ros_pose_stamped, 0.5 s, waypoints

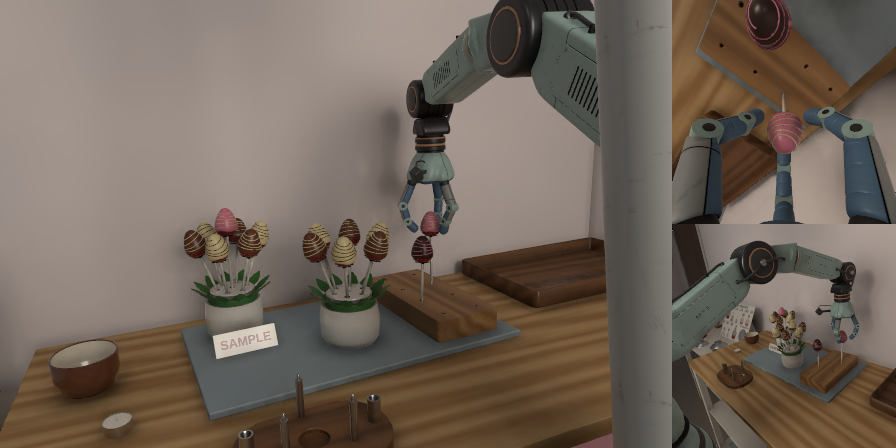R 635 -95 179, 0 -1 -100, 98 20 0, 52, tips 0 -34 147, 29 17 147, -29 17 147. Base. Camera -235 445 415, 91 -35 -22, -37 -93 -5
pose: {position: {x: 0.6354, y: -0.0947, z: 0.1785}, orientation: {x: 0.633, y: 0.774, z: -0.002, w: 0.005}}
gripper: {position: 0.0519}
thumb: {thumb_x: 0.0000, thumb_y: -0.0339, thumb_z: 0.1467}
index: {index_x: 0.0294, index_y: 0.0170, index_z: 0.1465}
middle: {middle_x: -0.0294, middle_y: 0.0169, middle_z: 0.1467}
base: {forward: 0.0000, left: 0.0000, turn_left: 0.000}

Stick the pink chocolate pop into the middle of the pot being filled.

pose: {position: {x: 0.6352, y: -0.0948, z: 0.1787}, orientation: {x: 0.633, y: 0.774, z: 0.001, w: 0.001}}
gripper: {position: 0.0396}
thumb: {thumb_x: 0.0000, thumb_y: -0.0275, thumb_z: 0.1447}
index: {index_x: 0.0225, index_y: 0.0125, index_z: 0.1445}
middle: {middle_x: -0.0225, middle_y: 0.0124, middle_z: 0.1446}
base: {forward: -0.0005, left: -0.0002, turn_left: 0.000}
